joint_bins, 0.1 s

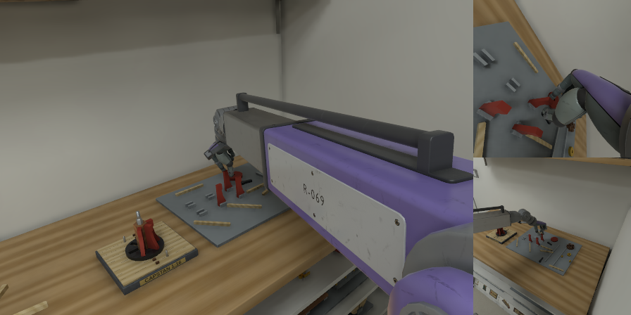R joints 21 84 245 -3 -42 -27, 837 -311 76, 1 -34 -94, 100 1 0, 5, tips 15 30 122, 15 65 123, 7 37 86, -9 32 78, -18 32 70. Torso joints 698. Base. Camera 50 214 498, 75 -54 -37, -61 -79 -7

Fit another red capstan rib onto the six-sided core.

128 128 128 128 128 128 0 128 129 128 128 128 128 128 128 128 128 128 128 128 128 128 128 128 128 128
